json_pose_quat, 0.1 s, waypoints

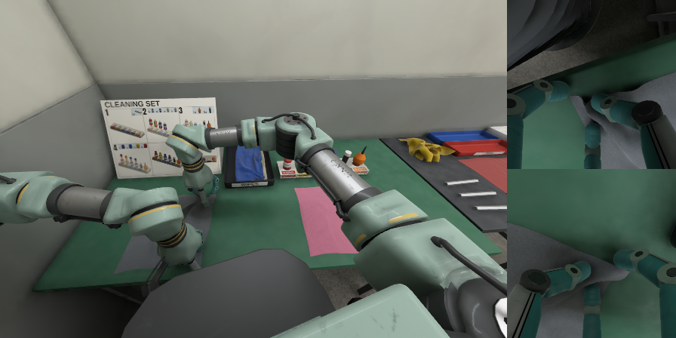R 510 31 20, 0 -3 -100, -48 -88 2, 30, tips 0 -10 146, 30 17 147, -22 14 152. L 306 86 15, -2 -2 -100, 5 100 -2, 35, tips 0 9 146, 29 -17 147, -30 -15 146. Base. Head -17 43. Camera 101 -22 507, 70 -22 -68, -30 -96 0
{"right": {"position": [0.510, 0.031, 0.020], "rotation": [0.012, 0.969, -0.245, 0.004], "gripper": 0.030, "thumb": [0.000, -0.010, 0.146], "index": [0.030, 0.017, 0.147], "middle": [-0.022, 0.014, 0.152]}, "left": {"position": [0.306, 0.086, 0.015], "rotation": [0.009, -0.024, -1.000, 0.012], "gripper": 0.035, "thumb": [0.000, 0.009, 0.146], "index": [0.029, -0.017, 0.147], "middle": [-0.030, -0.015, 0.146]}, "base": [0.000, 0.000, 0.000], "head": [-0.300, 0.750]}

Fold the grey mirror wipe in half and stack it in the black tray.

{"right": {"position": [0.515, 0.026, 0.011], "rotation": [0.012, 0.969, -0.246, 0.014], "gripper": 0.028, "thumb": [0.000, -0.009, 0.147], "middle": [-0.008, 0.020, 0.149]}, "left": {"position": [0.305, 0.086, 0.012], "rotation": [0.014, -0.023, -1.000, 0.010], "gripper": 0.029, "index": [0.030, -0.018, 0.147], "middle": [-0.021, -0.012, 0.148]}, "base": [0.000, 0.001, 0.000], "head": [-0.302, 0.750]}
